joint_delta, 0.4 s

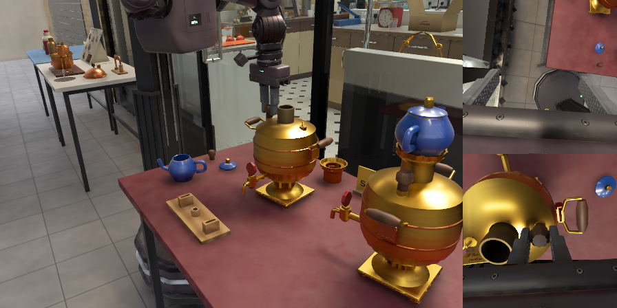R joints 109 43 -118 94 -73 12 73, 515 -239 244, 1 1 -100, -92 39 0, 25. L joints 41 113 -1 141 -70 39 -54, 343 262 462, 33 -28 -90, -42 -90 13, 110. Torso joints 752. Base. Camera 932 -1118 540, -48 78 -40, 86 51 -4

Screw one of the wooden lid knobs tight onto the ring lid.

R486507519501490487986475 L499500502500500501501500 B500500500
